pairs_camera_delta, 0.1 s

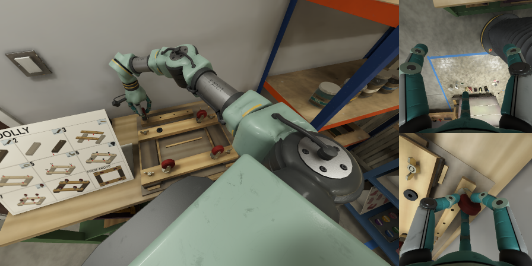R -282 -101 728, -1 61 79, -30 -75 59, 25, tips 0 -20 146, 18 9 146, -18 9 146. L -509 280 189, 0 61 79, 74 -53 41, 142, tips 0 82 147, 71 -41 147, -71 -41 147. Base. Head -42 52. Camera 604, 0 -61 -79

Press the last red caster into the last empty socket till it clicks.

R: position x=+0 y=-10 z=-13 grip=-15 thumb thumb_x=+0 thumb_y=+11 thumb_z=-5 index index_x=-16 index_y=-7 index_z=-8 middle middle_x=+17 middle_y=-8 middle_z=-8 | L: position x=+0 y=+0 z=+0
